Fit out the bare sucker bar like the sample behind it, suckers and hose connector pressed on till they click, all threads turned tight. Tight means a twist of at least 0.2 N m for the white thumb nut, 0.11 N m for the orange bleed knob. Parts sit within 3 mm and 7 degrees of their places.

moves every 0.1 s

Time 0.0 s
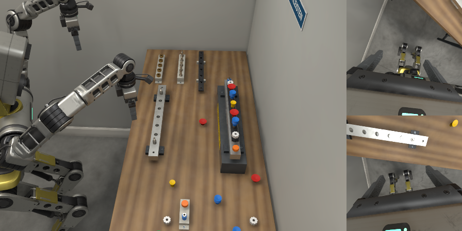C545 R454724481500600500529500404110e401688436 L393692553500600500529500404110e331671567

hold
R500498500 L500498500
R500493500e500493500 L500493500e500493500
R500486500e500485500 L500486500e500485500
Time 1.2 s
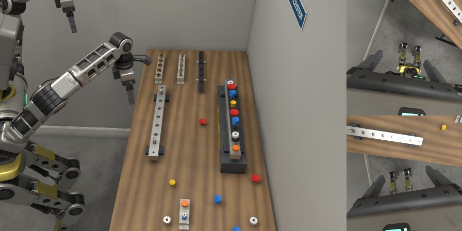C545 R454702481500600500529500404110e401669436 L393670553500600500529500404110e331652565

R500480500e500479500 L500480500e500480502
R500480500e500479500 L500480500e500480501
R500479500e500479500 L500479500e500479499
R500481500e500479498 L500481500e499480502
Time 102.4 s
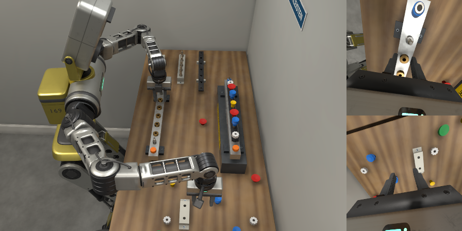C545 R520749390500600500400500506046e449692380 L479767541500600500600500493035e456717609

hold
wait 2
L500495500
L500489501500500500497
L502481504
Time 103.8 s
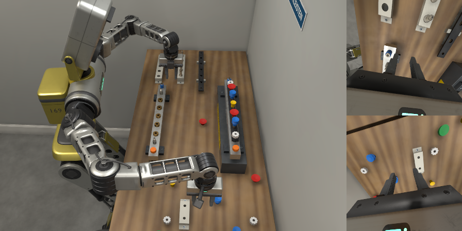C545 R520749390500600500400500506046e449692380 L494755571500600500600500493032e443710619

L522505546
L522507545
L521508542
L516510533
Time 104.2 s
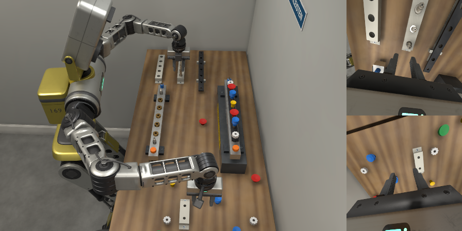C545 R520749390500600500400500506046e449692380 L503758589499600500600501493032e439710621

L511513523
L505519512
L502522503
L500520500
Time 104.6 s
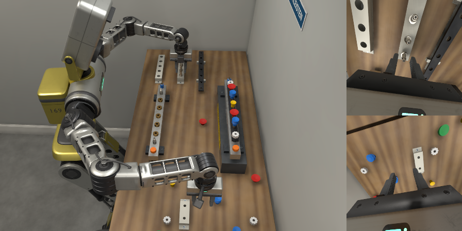C545 R520749390500600500400500506046e449692380 L506766594500600500600500493032e439712621

L500515499
hold
L500502500
L500500500
hold
L500500500500500500468
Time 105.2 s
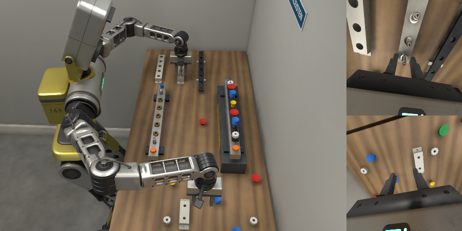C545 R520749390500600500400500506046e449692380 L505769594500600500600500493032e439714621

hold
hold
hold
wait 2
L500484500
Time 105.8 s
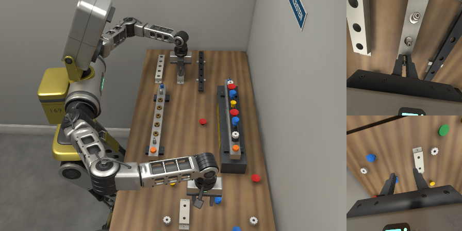C545 R520749390500600500400500506046e449692380 L505769594500600500600500493010e439714621

L499469498
L497470489
L494482478
L491490464e509495496
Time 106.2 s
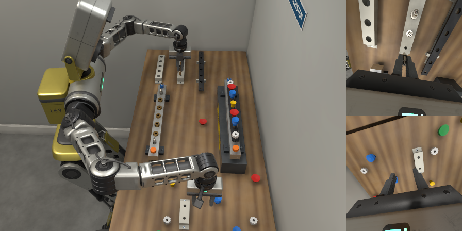C545 R520749390500600500400500506046e449692380 L504759589500600500600500493010e440711621

L488493453
L486496448
L486497447
L486497447
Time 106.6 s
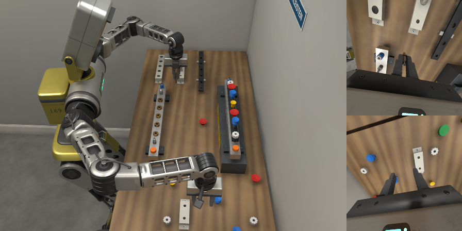C545 R520749390500600500400500506046e449692380 L498757568500600500600500493010e446710617

L486497447
L486497447
L486497447
L486497447e529497473
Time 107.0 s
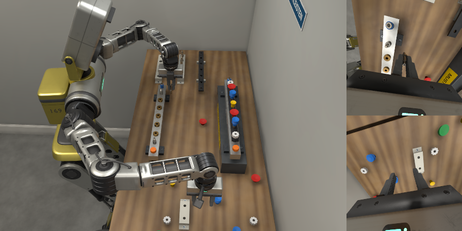C545 R520749390500600500400500506046e449692380 L492755546500600500600500493010e458711608

L486498448
L486497448
L486497447
L486497447
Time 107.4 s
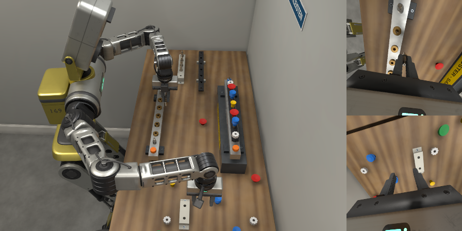C545 R520749390500600500400500506046e449692380 L486754523500600500600500493010e471710593

L486497447
L486497448
L486497448
L486499450
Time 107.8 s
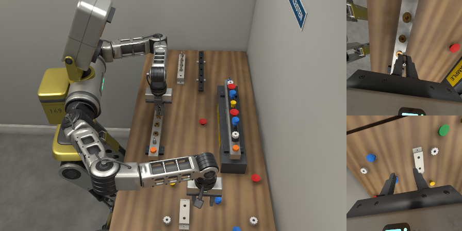C545 R520749390500600500400500506046e449692380 L480753501500600500600500493010e479709572

L488501454
L492505468
L495507482
L498505492
